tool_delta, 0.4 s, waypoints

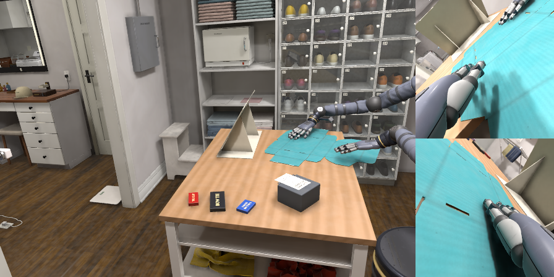R 519 727 1729, -27 95 -15, -77 -30 -57, 32, tips 57 104 74, 26 145 95, 5 157 98, -18 147 95, -40 121 87. L 665 676 1344, -24 96 11, 81 26 -53, 30, tips 56 -104 74, 27 -144 97, 5 -153 102, -18 -145 98, -39 -121 87. Base. Camera 1523, -3 36 93, 100 7 0

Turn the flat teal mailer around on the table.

R501497510505500500485t499500500i501496503m499494506r500497502l500502498 L500510541500500500500i500500500m500500499r500500500l499498497 B500500500
